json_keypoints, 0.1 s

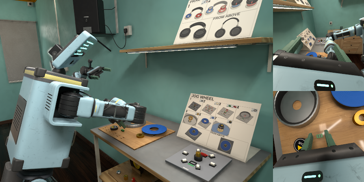R 461 -8 51, 56 0 -83, 0 -100 0, 40. L 409 104 418, 19 -98 -7, -92 -15 -36, 110. Base. Camera -220 -1069 538, 60 78 -19, 78 -62 -5
{"right": {"points": [393.6, -8.0, 149.7, 461.3, 21.8, 50.6, 461.3, -37.9, 50.6]}, "left": {"points": [386.3, 221.2, 426.4, 348.6, 93.8, 395.1, 468.4, 113.3, 441.7]}, "base": [0.0, 0.0, 0.000]}

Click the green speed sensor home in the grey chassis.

{"right": {"points": [395.7, -9.1, 137.2, 462.4, 21.2, 37.5, 462.9, -38.5, 37.7]}, "left": {"points": [386.2, 221.1, 426.5, 348.7, 93.7, 395.1, 468.4, 113.2, 441.8]}, "base": [0.0, -0.1, 0.000]}
